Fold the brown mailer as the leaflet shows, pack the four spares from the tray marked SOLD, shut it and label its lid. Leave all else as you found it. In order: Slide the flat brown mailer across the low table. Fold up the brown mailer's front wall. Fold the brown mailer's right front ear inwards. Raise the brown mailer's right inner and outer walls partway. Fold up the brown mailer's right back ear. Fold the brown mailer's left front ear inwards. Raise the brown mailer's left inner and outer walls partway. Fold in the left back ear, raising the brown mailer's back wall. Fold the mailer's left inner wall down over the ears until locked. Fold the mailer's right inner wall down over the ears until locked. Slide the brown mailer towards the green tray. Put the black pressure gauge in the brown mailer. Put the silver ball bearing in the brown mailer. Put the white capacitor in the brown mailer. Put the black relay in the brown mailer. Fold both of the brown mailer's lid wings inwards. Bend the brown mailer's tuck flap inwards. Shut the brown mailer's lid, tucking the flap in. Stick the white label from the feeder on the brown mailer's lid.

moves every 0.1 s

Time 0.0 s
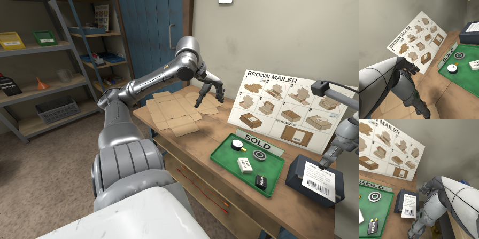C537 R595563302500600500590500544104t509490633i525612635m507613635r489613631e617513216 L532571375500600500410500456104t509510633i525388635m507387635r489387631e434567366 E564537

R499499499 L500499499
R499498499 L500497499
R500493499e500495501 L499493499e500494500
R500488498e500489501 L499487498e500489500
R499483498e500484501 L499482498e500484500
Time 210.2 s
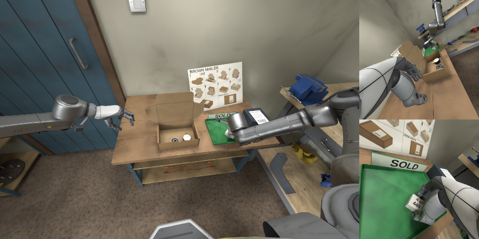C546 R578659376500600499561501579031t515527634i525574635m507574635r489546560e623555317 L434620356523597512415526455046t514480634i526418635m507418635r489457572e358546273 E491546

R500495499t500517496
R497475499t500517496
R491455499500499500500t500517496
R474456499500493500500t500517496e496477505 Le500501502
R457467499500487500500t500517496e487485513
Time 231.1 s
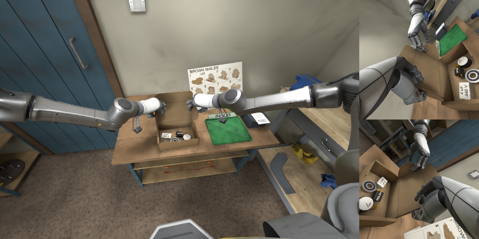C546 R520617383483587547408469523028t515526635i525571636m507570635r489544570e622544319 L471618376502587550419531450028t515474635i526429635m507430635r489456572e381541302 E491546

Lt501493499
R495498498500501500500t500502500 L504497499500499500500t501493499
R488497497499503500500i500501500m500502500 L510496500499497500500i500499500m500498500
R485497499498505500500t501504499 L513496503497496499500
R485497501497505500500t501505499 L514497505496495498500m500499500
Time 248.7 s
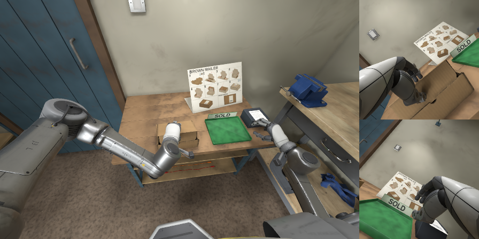C546 R603633364469560574487420559028t515528634i525573636m507573635r489544572e609631230 L496635355502589545496545411038t515474634i526419635m507420635r489456568e412569317 E491546

R542512507508510497500 L499501496488500501500t499505501i500498500m500499500r500500502e497488502
R543513512507509498500 L499501495488500501500t500502501i499500500m500501500e496490501
R542514516506509497500 L499501495488500501500t500501500i499500500m500502500e497490501
R538513517505508497500 L499501496488500501500t500502500i500499500m500501499e498491501
R523507511503505499500 L500502496488500500500t499506500i500494500m500497499e499492501
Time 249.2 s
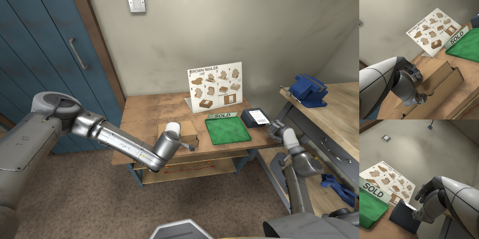C546 R627640371485551585491414550028t515528634i525573636m507573635r489544572e599637242 L496637352501597524496524403045t514479634i525417636m507417636r489456570e411563317 E491546

R507501503 L500503495489500500500t500503500i500498500m500500499e501490502
L500506494489500500500t499504500i500496500m500498500e502492502
L500509495489500501500t499506500i500495500m500495500r500500501e501497501
L500510497490500501500i500494500m499494500
L500509499492500500500i500495500m499495500
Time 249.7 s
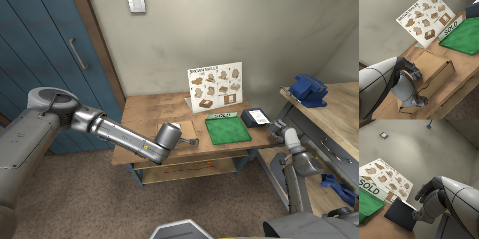C546 R629641372486550586492413549028t515528634i525573636m507573635r489544572e599638244 L496641349500600504496504400061t512487634i525410635m507410635r489456571e411560318 E491546

Li501496500m500499501
hold
L499498499m501501501
L499496499i500502500
L499490499i500503500m500501500
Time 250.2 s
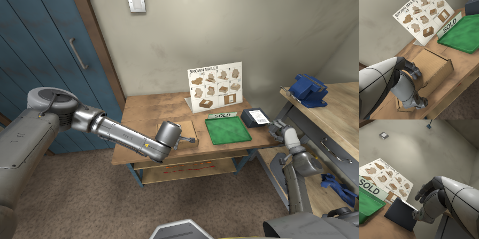C546 R629641372486550585492413549028t515528634i525573636m507573635r489544572e599638243 L496641349500600500496500400064t512488634i526407635m507409636r489456571e411560318 E491546

L498482500t500499500i500501500m500502500
R499499499 L494474503500503500500t501495500i500503500m500506500e492477500
L490470505500506500500t501492500i500506500m500509500
L486477508501511500500t502490500i500510500m500510500
L482488510501516499500t502490500i500511500m500511499
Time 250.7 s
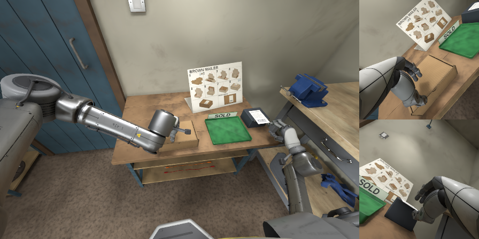C546 R629641372486550586492413549028t515528634i525573636m507573635r489544572e598638244 L492629352500600501486501401049t513481634i526414636m507418636r489456571e404549316 E491546

L480494512501518499500t502490500i500511500m500506500
L478495514501518499500t500497500i500506500m500506500e472489487
L478496514501518499500t500497500i500506500m500503500e475486487
L478496513502518498500t500498499i499502499m500503499e479486487
L478495513502518498500t501492498i499504499m500504498r500500498e480488487
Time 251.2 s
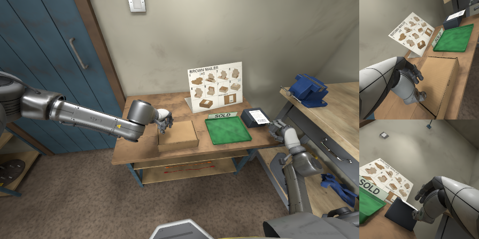C546 R629641372486550585492413549028t515528634i525573636m507573635r489544572e599638244 L482627359502600503453503412030t515473634i526426635m507427635r489456571e390542309 E491546

L477495514501517499500t500501500i499500500m499500500r500500501e484485489
L477495514501517499500t500497500i500502500m500502500r500501500e491481492
L478495514501518499500t500493498i500504499m500503499r500500498
L478496513501518499500t500501500i501500500m500499500r500500501
L478495513501517498500m500497501r500500501
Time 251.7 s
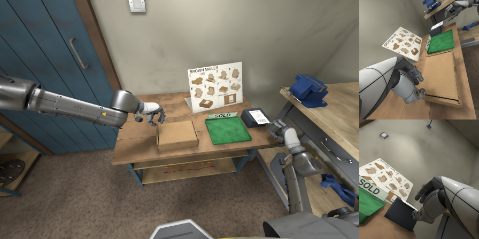C546 R629641372486550586492413549028t515528634i525573636m507573635r489544572e599638244 L470625367505600504426506433019t516466633i525430634m507431634r489456569e386531305 E491546

L479495513502517498500t499506502r500500502
L480495513502516499500
L487496508501510500500
hold
L499499498
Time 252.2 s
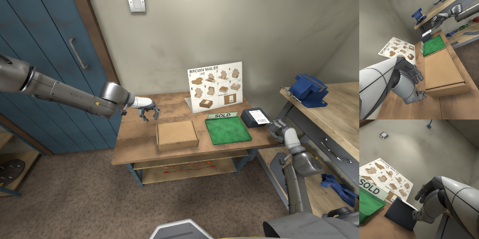C546 R629641372486550585492413549028t515528634i525573636m507573635r489544572e599638243 L462623373508600505413509451028t515472634i526427635m507427635r489456571e393519306 E491546

hold
hold
hold
hold
R499498499 L499500498
hold
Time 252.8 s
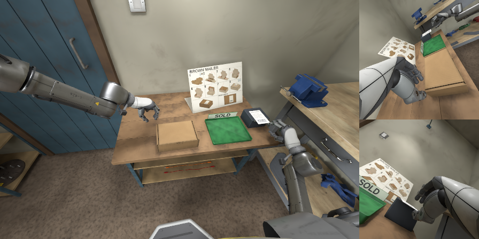C546 R629641372486550586492413549028t515528634i525573636m507573635r489544572e599638243 L462623372507600505413509451028t515472634i526427635m507427635r489456571e393519307 E491546

hold
hold
R499502507
R498504516
R497505519500499500500
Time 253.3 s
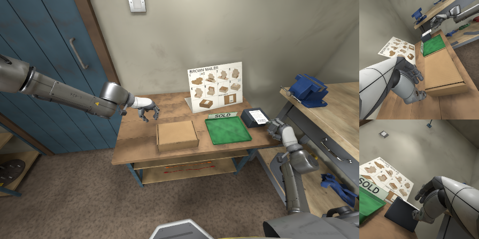C546 R628642377486550586492413549028t515528634i525573636m507573635r489544572e598638247 L462623372507600505413509451028t515472634i526427635m507427635r489456571e393519307 E491546

R496504518
R496502517500499499500
R497500516
R497498513
R498498510e496500513
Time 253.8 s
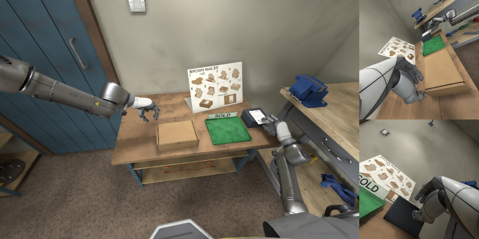C546 R627644385485550585491413549028t515528634i525573636m507573635r489544572e599637256 L462623372507600505413509451028t515472634i526427635m507427635r489456571e393519306 E491546

R498499505e496500509
hold
R499498499
Rt500501500i500497500m500499500
Rt501504500i500494500m500496500
Ri500494500
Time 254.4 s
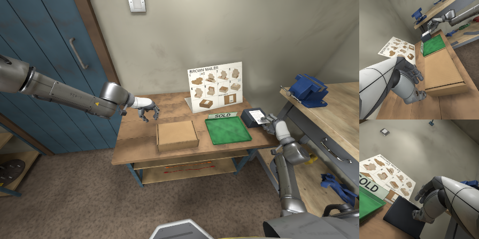C546 R627644386485550585491413549025t515529634i525570636m507572635r489544572e598637258 L462623372507600505413509451028t515472634i526427635m507427635r489456571e393519306 E491546

Rt501505500i500494500m500496500
Rt501504500i500494500m500496500
Rt501504500i500494499m500496500
Rt501504500i500494499m500496500
Rt501504500i500494500m500496500
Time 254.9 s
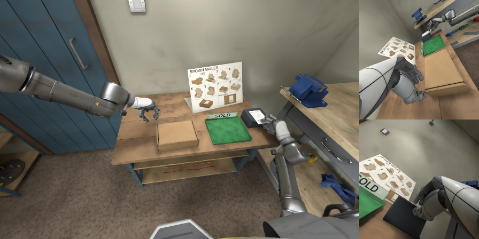C546 R627644386485550585491413549011t516536634i525561635m507565635r489544572e598637258 L462623372507600505413509451028t515472634i526427635m507427635r489456571e393519306 E491546

Rt501504500m500496500
Rt501504500i500496500m500496500
Rt501504500i500499499m500496500
Rt501505500m500496500
Rt501505500m500495500
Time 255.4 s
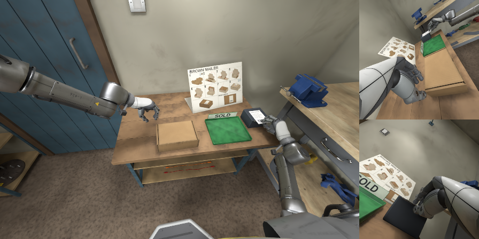C546 R627644386485550585491413549002t517540635i526558636m507559635r489544572e598637258 L462623372507600505413509451028t515472634i526427635m507427635r489456571e393519307 E491546

Rt500501500m500498500
Rt501506498i499496499m500499499r500500499
Rt501512495i498494498m500497497r500500497
Rt502516494i498493497m500495496
Rt501513495i498492497r500500497
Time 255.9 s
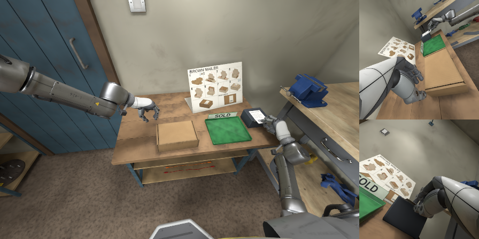C546 R627644386485550585491413549000t517543634i525558635m507558634r489544569e598637258 L462623372507600505413509451028t515472634i526427635m507427635r489456571e393519307 E491546

Rt501512495m499494497r500500497
Rt501511496r500500497
Rt500511496m499494498r500500497
R499497499t500511496r500500497
R499486499t500511496m500495498r500501497
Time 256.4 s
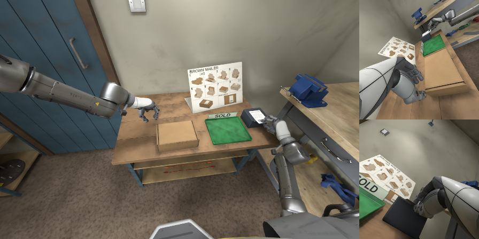C546 R627643386485550585491413549000t517543633i525557635m506557634r489544565e598637258 L462623372507600505413509451028t515472634i526427635m507427635r489456571e393519306 E491546

R500472498t500511496r500501497
R501463492t500511496
R501459486t500510497r500501498
R500455480t500510497
R498454477t499510497r500501499
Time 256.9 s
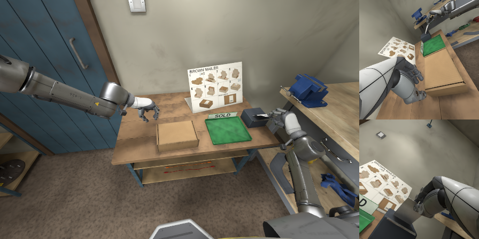C546 R627624381486550585491414550000t518544633i525556635m507557634r489545561e608632249 L462623372508600505413509451028t515472634i526427635m507427635r489456571e393519306 E491546

R482463479t499510496r500501499e513492475
R464475484t499510496
R452486490t499510496
R447495494t499510497
R446499496t499510497
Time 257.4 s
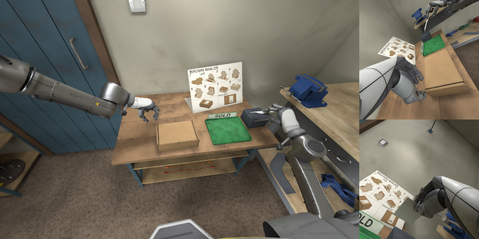C546 R608613374486550585491414550000t518544633i525556635m507557634r489546560e612630237 L462623372508600504413509451028t515472634i526427635m507427635r489456571e393520307 E491546

R446500497t499510497
R445500497t499510496
R445499496t499510496
R445499496t498510496e513493510
R446499496t498510497e514492516
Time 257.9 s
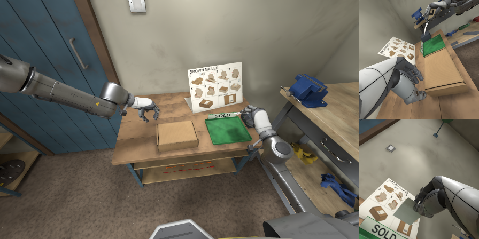C546 R578613373486550585491413549000t518544633i525556635m507557634r489546560e614629238 L462623372507600505413509451028t515472634i526427635m507427635r489456571e393519307 E491546

R446499497t498510497e507496521
R446499497t498510497i499494498e497502524
R446500496t498510496e489507524
R446500496t498510496e481511524
R446499496t498510496e474514524
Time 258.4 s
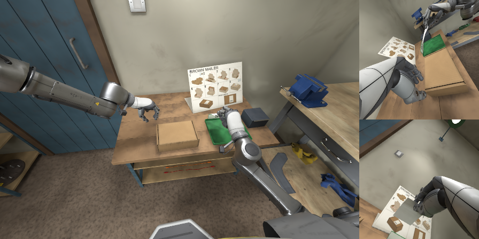C546 R549613371486550585491413549000t518544634i526556635m507557634r489546560e610631249 L462623372507600505413509451028t515472634i526427635m507427635r489456571e393519306 E491546

R446499496t498510496e469516522
R446501496t498510496e465516520
R446503495t498510496e461515517
R447506494t498510497e459514512
R449510493t498510497e459513507
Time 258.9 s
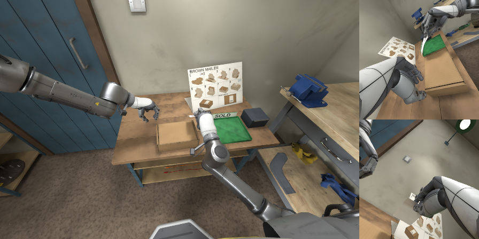C546 R519615368486550585491413549000t518544633i526556635m507557634r489546560e590640257 L462623372508600505413509451028t515472634i526427635m507427635r489456571e393519306 E491546

R449513491t497510497e459511504
R453514491t497511496i498493497m499495498e463508503
R471508494t497511496e478504503
Rt497511496
Rt497511496
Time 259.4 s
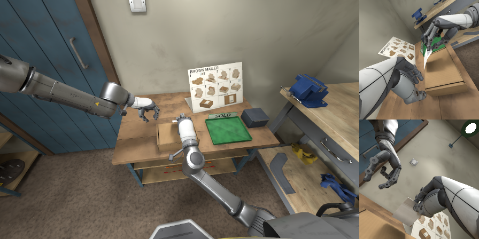C546 R501620365486550585491413549000t518544634i526556635m506557635r489546560e576644258 L462623372508600505413509451028t515472634i526427635m507427635r489456571e394519306 E491546

Rt497511496
Rt497511496
Rt497511496
Rt497511496
R501500499t497511496
Rt496511496
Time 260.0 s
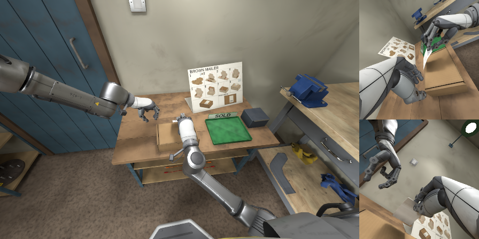C546 R501620365485550585491413549000t518544634i526556635m506557635r489546560e576643258 L462623372508600505413509451028t515472634i526427635m507427635r489456571e394519306 E491546

Rt496511496
Rt496510496
Rt496510496
R500505499t496510496
R500514497t496511496
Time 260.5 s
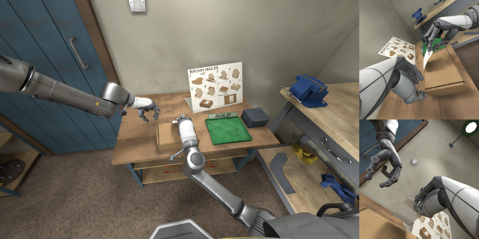C546 R501622365485550585491413549000t517544634i526556635m506557635r489546560e576643258 L462623372508600505413509451028t515472634i526427635m507427635r489456571e394519306 E491546

R501517496498501500500t496511496 L509501501500502500500
R501514495495501499500t496511496 L525504504499505501500
R502511494492500499500t495511496 L536507507499507502500
R503509492489500499500t495511496 L539508508500508502500
R502509492488500498500t495511496 L539508507500508502500
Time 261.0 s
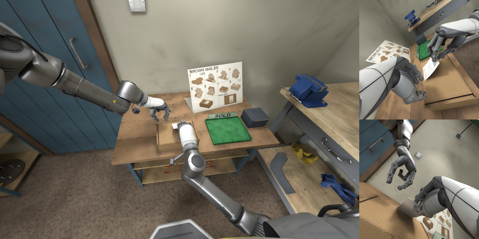C546 R501630362487562578490421561000t517544634i526556635m506557635r489546560e574644253 L477627376506600502408506461028t515472634i526427635m507427635r489456571e408520314 E491546

R500509493487500498500t495511496 L538508506500508502500
R501510494486500498500t495511496 L538508507500507502500
R500511496486500497500t495511496 L538508507500507501500
R500511497486500497500t495511496e497499514 L533513505500507501500
R500511498487500498500t495511496 L524522503500505501500
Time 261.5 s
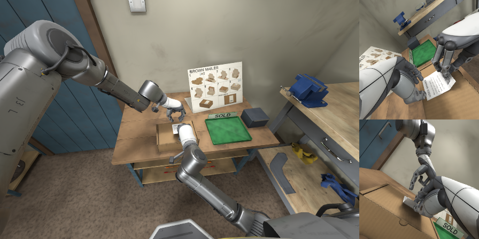C546 R502638359490580559486440579000t517544634i526556635m506556635r489546560e572644256 L496633380503600501404503474028t515472634i526427635m507427635r489456571e432524321 E491546

R500509498490500498500t495511496 L514524501
R499503498t495511496 L505518499500501500500
Rt495511496 L500513499
Rt495511496 L499512498
Rt495511496 L499508499
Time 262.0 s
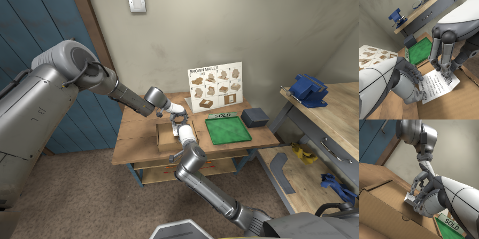C546 R502640359491584554486445582000t517543634i526556635m506556634r489546560e572644258 L499642380502600500403502475028t515472634i526427635m507427635r489456571e436533323 E491546

Rt495511496 L499507499
Rt495511496
Rt495511496
Rt495511496
R499499501t497506498i499497499m500498499
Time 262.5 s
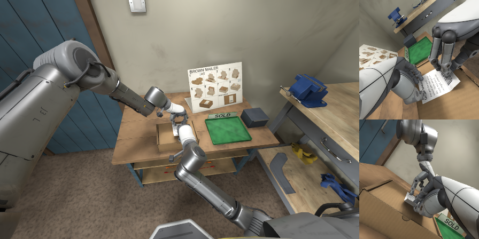C546 R502640359491584554486445582000t517543634i526556635m506556634r489546560e572644258 L499642381501600500403501475028t515471634i526427635m507427635r489456571e437533324 E491546

R499498503t500501500i500499500m500499500
R499497503t500499500i500501500m500501500
R501498502t500499500i500501500
R505499499t500499500i500502500m500502500
R510499496t500498500i500502500m500502500
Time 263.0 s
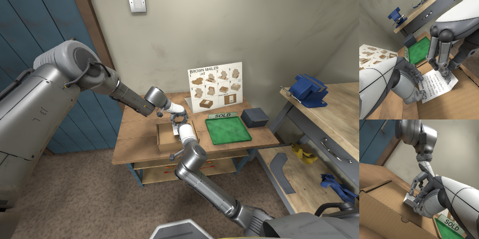C546 R503639359491584554486445582000t517542634i526558635m506558635r489546560e572644259 L499642380502600500403501475026t515469634i526427635m507427635r489456571e438533323 E491546

R516498493t499494500i500505500m500505500r500500501
R518496490t498490499i500509500m500508500r500498505 L499506499501500499500
R517494480503501501500t498490499r500497507 L498506499t499506501
R513494465508500501500t499491500m501505501r500497507e517499461 Lt499508502
R510496455512500502500t499494500i500501500m501501500r500499506e517497447 Lt498509502i499500501
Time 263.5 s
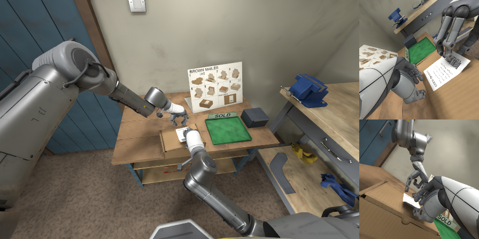C546 R510637349490579560487439578017t516534633i526567635m507567635r489543568e579644247 L499642380502600500403502475028t515471634i526428635m507427635r489456571e436533323 E491546

R508500453513500502500t499494501e514494439 Lt499505501i499499501
R502510463515501502500t499497501m500499500e508493446 Lt500499500
R493526477518501503500r500500501e505494466
R485538490518499503500t500499501r500500501e509497496
R483542499516498502500e512500523
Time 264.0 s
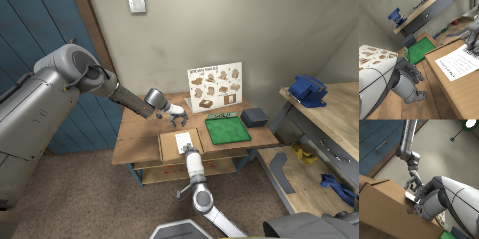C545 R508646336488556582492417555002t519549628i526567635m507567635r489543571e584641227 L498643381502600501403503475029t515472635i525427636m507427635r489456571e435535324 E491546

R485537510511498501500t497485505e507503534
R487531524504498500500t496483506i499497499m500495499e497505534
R500500503498500499500t496486505i499492498m499490497r500501497e499500495
Rt497489504i498488497m499486496r500500497e500499488
Rt498494502i499491498m499489496r500500497
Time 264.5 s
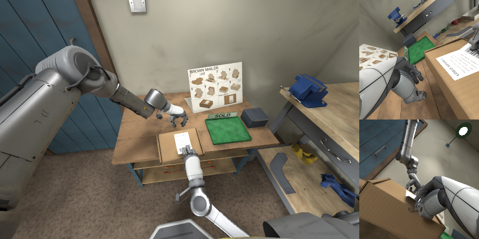C546 R508646335487552585492414551000t519550628i525567635m507567635r489544569e587641228 L499644380503600500403503475029t515472635i525427636m507427635r489456571e436536323 E491546

R499505501t498496502i499492498m500491497r500500497
Rt498496502r500500497
R499504501t498496502i499493498r500500497
Rt498496502r500501497
R500503501
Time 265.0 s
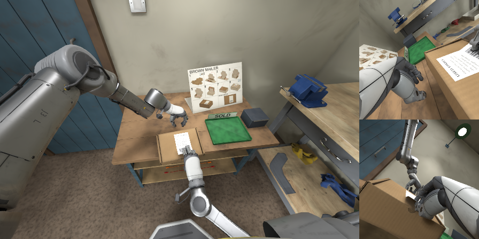C546 R508646335487551585492414550000t519550629i525566635m507567635r489544564e587641229 L499644380502600501403503475029t515472635i525427636m507427635r489456571e436535324 E491546

R500502500t498497501m499492497r500501497
R500501500
R500501500t499499501r500501498
R500500499
R500500499t499501501r500501499
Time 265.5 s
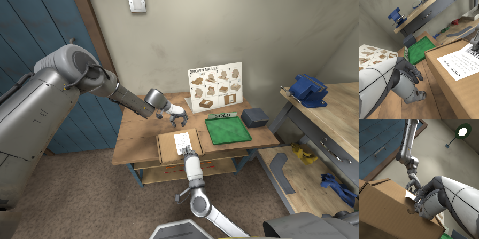C546 R508645335487551585492414550000t518548630i525564635m507564635r489546561e587641228 L499644380502600501403503475029t515472635i525427636m507427635r489456571e436535323 E491546

R500500499t499497502i500498500m500496499r500501499 L500496499
Rt499495502i500499500m500497499 L500483499
Rt499493502m500498500r500500501 L500471497
Rt499492503i500500501m500499500r500499502 L501468493
Rt498491503i500501500r500499503 L501473488500499500500
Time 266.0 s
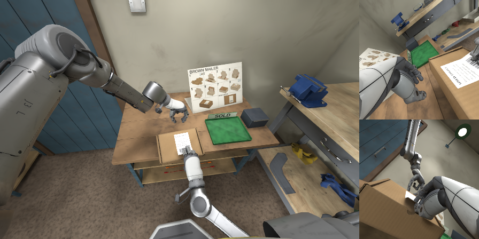C546 R508645334487551585492414550001t518546631i525564635m507564635r489546562e587641228 L499632379502600501403503475029t515472635i525427636m507427635r489456571e435526322 E491546

Rt498491503r500499504 L503484478500498500500
Rt498490503r500499504 L505494470499497500500
Rr500499504 L506499466499497500500
Rt498489503r500499503 L506501466500497500500
L505506468
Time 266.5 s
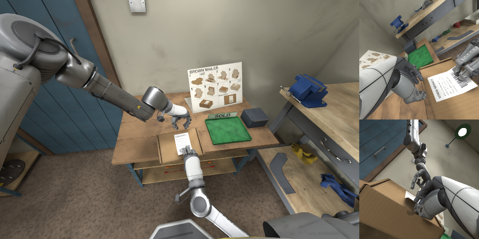C546 R508645334487551585492414550003t518545631i525565635m507564635r489544568e587641228 L502630362502600501405502470029t515472635i525427636m507427635r489456571e423522320 E491546

R500502501499501500500r500500502 L503510473
R500501502498501500500t498489503 L502508485
R500501503497500499500 L501504497
R500500504495500499500 L500503503
R500499505493500499500 L499505505
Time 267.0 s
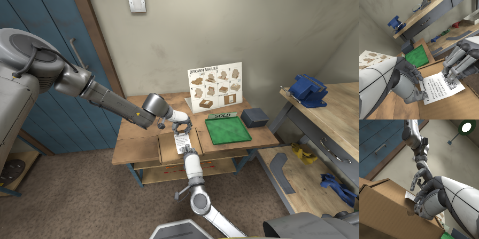C546 R507644336487556582492417556003t518545631i525565635m507564635r489544569e584641226 L503634358502600501405502470029t515472635i525427636m507427635r489456571e418528320 E491546

R499499507491500498500r500499501 L499506506500499500500
R500499507490500498500e481503495 L499506506
R500498507491500499500e489503505 L499507507
R500498508491501499500e495504515 L499508506
R500499507491501498500e495504515 L499507505
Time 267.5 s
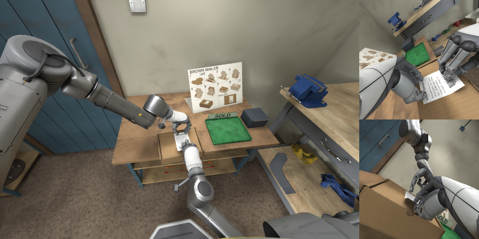C546 R507643339489570571490428569004t518544631i525565635m507563635r489543570e578643226 L502638362502600501405502469029t515472635i525427636m507427635r489456571e420531320 E491546

R500500506492500498500 L499505504
R500501503494500499500t498490504i500502501m500503500r500500501 L500504503
R500501502496500499500t498488504e503501511 L500503502
Rt497486504e505500510 L500503500
Rt497484504
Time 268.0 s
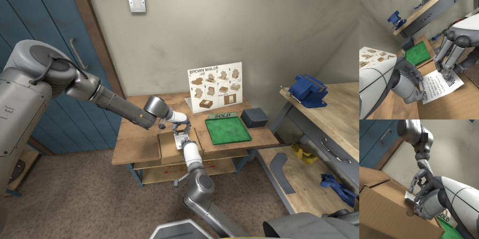C546 R507643340489575565489434574006t518544632i525566636m507566635r489543571e577644232 L502640363502600501405502469029t515472635i525427636m507427635r489456571e421533321 E491546

Rt497482504
R500499499500500500500t496480505
Rt496479505
Rt496480504
Rt497480503
Rt496480503
Rt496479502
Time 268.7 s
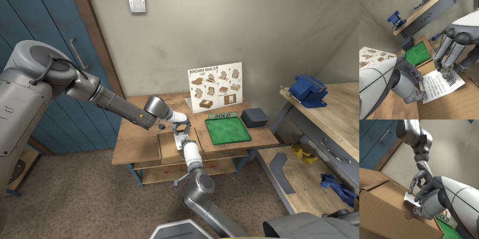C546 R507641340489575566489433574011t517539634i525566636m507566635r489543571e577644232 L502640363502600501405502469029t515472635i525427636m507427635r489456571e421534321 E491546

R501507501t496478502 L500503500t500499499
R502511501500500499500t496478502 L500507500
R502511501t496476503 L500509500
Rt495473504 L500509500
R501508500499500499500t495470505 L500508499
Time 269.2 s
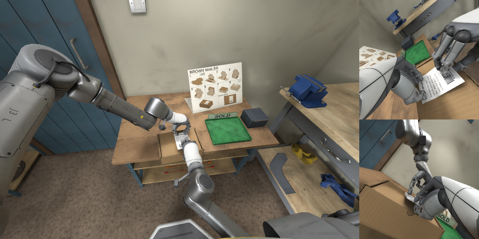C546 R507643341489574566489433573007t518543632i525566636m507566635r489543571e578644232 L502642364502600501405502469028t515471633i525427636m507427635r489456571e421535322 E491546

Rt494468505
Rt494466505 Lt499502501
Rt494464504 Lt500498500i500503499m500502499r500500499
Rt493462504 Lt500494499i500505499m500504499r500500497
Rt493460504 Lt500492499m500505499
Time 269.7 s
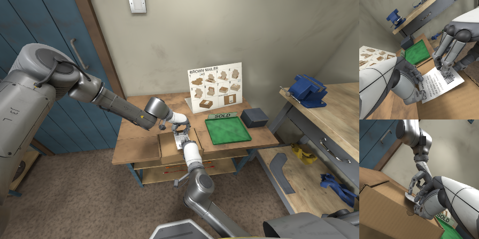C545 R507643341489574566489433573007t518543632i525566636m507566635r489543571e578644233 L502642364501600501405502469025t515470633i525430635m507429635r489456570e422535322 E491546

Rt493458503i500501500m500501500 Lt500502501i500498501m500498501r500500501
R501506500t493457503 L502508498
R501503500t493458502 L502510498t499504502
R501501500t493457502i500502500m500502500 Li501496500
R501500499m500502500 L501511498
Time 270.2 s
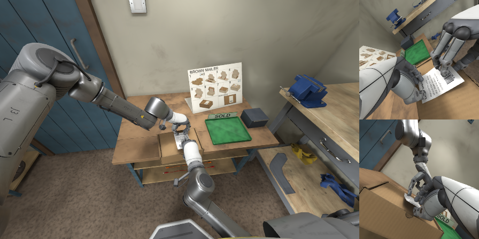C545 R507641342489574566489433573016t516536634i525568636m507568635r489543571e577644233 L502642364501600501405501469026t515470634i525428635m507428635r489456571e422535322 E491546

R503502498 Lt499504501
R506503497t495467500 Li499500500m500499500
R510504495t495469500 Li500501500
R514505493t495471500 Li500501500
R517505491t496474500
